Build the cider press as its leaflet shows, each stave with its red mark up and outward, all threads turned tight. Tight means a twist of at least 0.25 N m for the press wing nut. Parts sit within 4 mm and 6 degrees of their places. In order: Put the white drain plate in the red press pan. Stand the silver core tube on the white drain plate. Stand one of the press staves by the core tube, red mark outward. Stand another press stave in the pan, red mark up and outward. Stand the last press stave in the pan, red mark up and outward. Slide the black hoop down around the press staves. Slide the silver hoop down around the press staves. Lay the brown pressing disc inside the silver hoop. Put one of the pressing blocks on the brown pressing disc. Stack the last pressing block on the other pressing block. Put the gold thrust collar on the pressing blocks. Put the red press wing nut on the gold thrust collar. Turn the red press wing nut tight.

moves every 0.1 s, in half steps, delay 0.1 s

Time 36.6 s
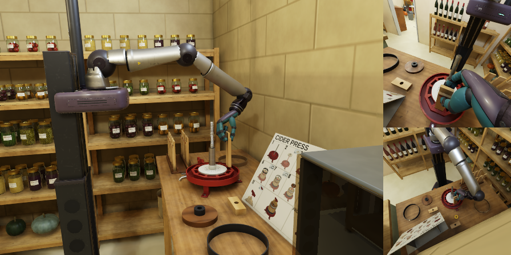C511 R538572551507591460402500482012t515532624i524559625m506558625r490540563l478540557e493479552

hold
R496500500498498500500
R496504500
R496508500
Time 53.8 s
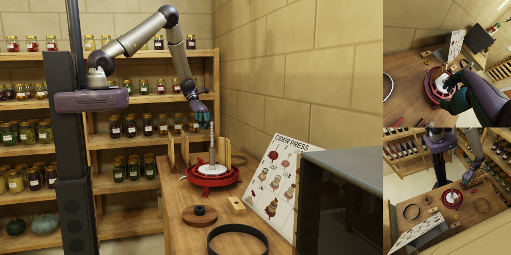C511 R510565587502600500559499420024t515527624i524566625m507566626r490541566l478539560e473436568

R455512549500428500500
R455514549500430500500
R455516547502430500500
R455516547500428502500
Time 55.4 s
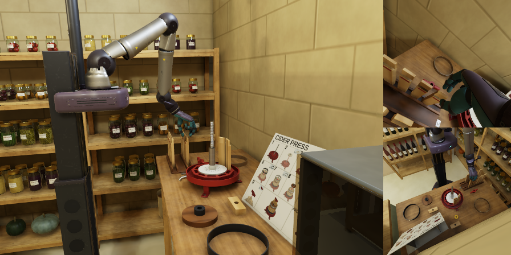C511 R490579610500600500598500519024t515527624i524566625m507566626r490541566l478539560e473443577

R498532498t500504500i500496500m500496500
R500548498t500504499i500499500m500498499r500500499l501500499
R500552498t500503500i500497500m500497500r500499500l501500500
R498546498t500502499m500498499l500500499
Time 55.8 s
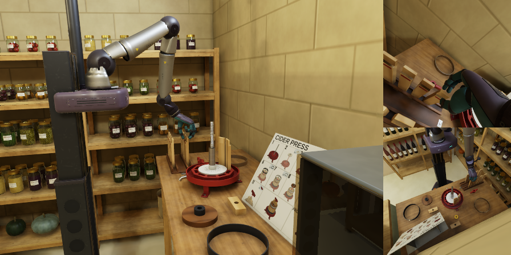C511 R490585610500600500598500519019t515530624i524564625m507564625r490541565l479539559e476450579

R498534498t500503500i500496500m500496500r500500501l500500501
R498518496t500503500i500495500m500495500
Ri500495500
Ri500495500
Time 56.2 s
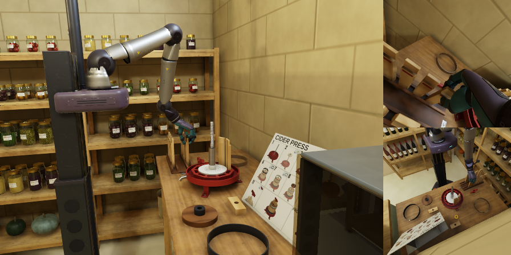C511 R490590610500600500598500519012t515533624i524560626m507560625r490540566l479539560e477455580

Ri500499500
R498500498t500503499r500500498l500500498
R498496498r500500497
R498474498i500499499l500500497
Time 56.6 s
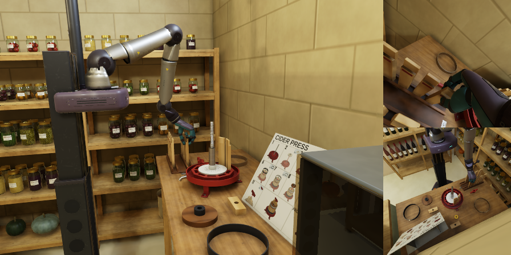C511 R490590610500600500598500519012t515532624i524559626m507559626r490540565l479539558e477455580

R498448498r500500498
R498426498
R500420496500502500500
R510424484500520500500
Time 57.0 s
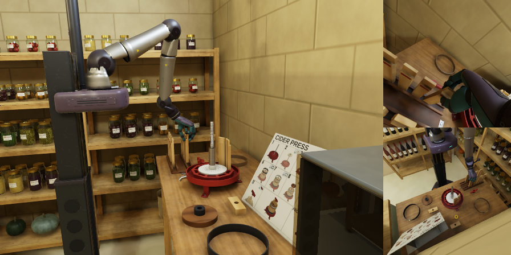C511 R490582610500600500598500519012t515532624i524559625m507559626r490540563l478539557e473444578

R525436471500540500500e471442481
R535450457500558500500
R539464449500568500500
R542472447500572500500
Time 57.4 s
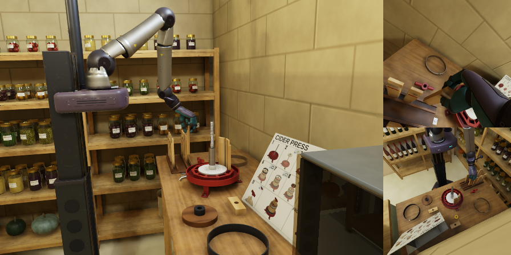C511 R494571605500600500600500495012t515532624i524559625m507559626r490540563l478539557e469436575

R541476449500572500500
R541478449500572500500
R540480447500572500500
R542482447498572500500
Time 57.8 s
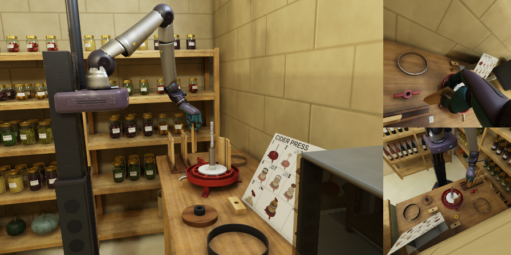C511 R502567596500600501588500453012t515532624i524559625m507559626r490540563l478539557e469435572

R542484447498572502500
R542486447500572502500
R542486447500572500500
R542488447500572500500
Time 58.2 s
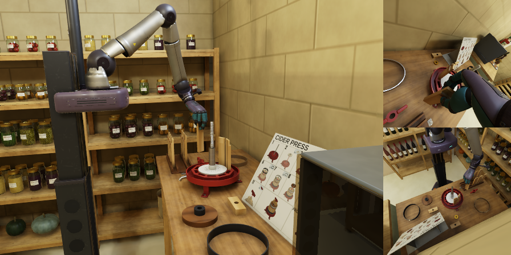C511 R510565587500600500559500420012t515532624i524559625m507559626r490540563l478539557e473437568

R542490447500572500500
R542492447500572500500
R540498447500570500500
R537508449498566500500
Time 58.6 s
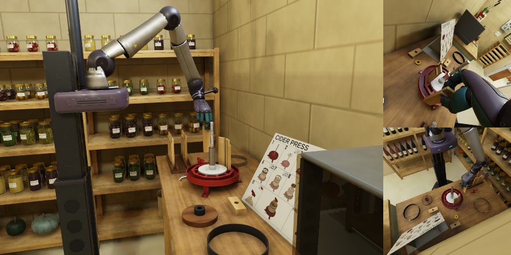C511 R518563577500600500514500401012t515532624i524559625m507559626r490540563l478539557e478441563

R531520451500558500500
R518528446500538500500
R506530444
R497530456
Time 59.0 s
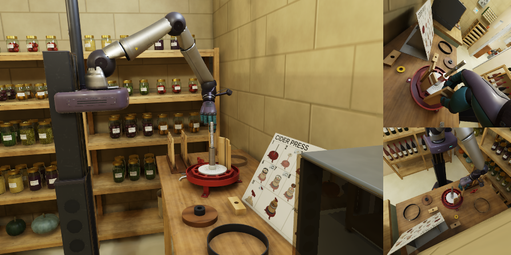C511 R522567570500600500488500401012t515532624i524559625m507559626r490540563l478539557e483447558

R495528472
R496520490
Rt501502500m500498499
hold
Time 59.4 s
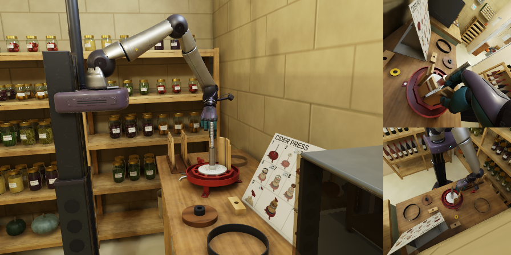C511 R522572565500600500487500401012t515532624i524559625m507559626r490540563l478539557e484450557

R498498498
hold
hold
R498498496504498500500
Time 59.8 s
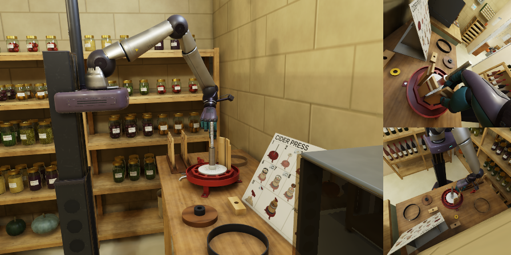C511 R522572565500600500488500401012t516532625i524559625m507559625r490540563l478539557e484450557

R498498496506498502500
R498500496506498502500
R498502496
R498506496
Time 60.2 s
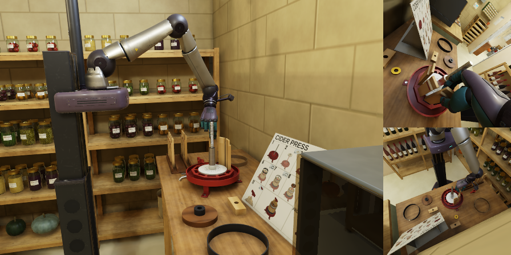C511 R522572565499600503489502401012t516532625i524559625m507559625r490540563l478539557e484449556

R498510498
R498512498
R498514498
R498518498
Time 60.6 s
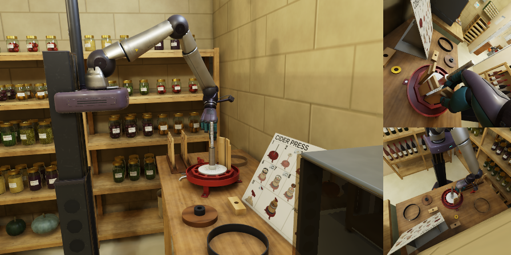C511 R522574565499600503489502401012t516532625i524559625m507559625r490540563l478539557e485451556

R498522498
R498518498
hold
hold
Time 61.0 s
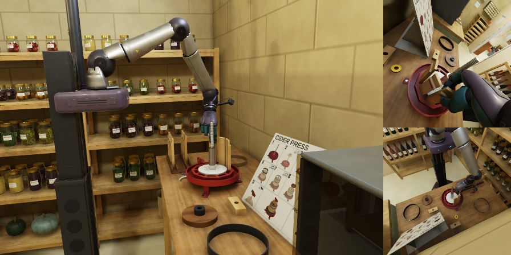C511 R522577565499600503489502401012t516532625i524559625m507559625r490540563l478539557e486453557

hold
R498506498
R500512498
R500514498
R498510498t500502499m500499499
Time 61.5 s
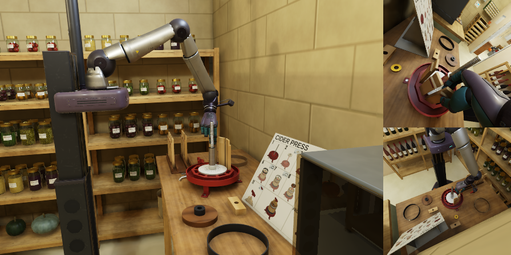C511 R522579565499600503489502401012t516532625i524559625m507559625r490540563l478539557e486455557

Rt500501500i500499500m500499500
Rt500499500i500501500m500501500
Rt500497500i500504500m500504500
Rt500495500i500506500m500506500
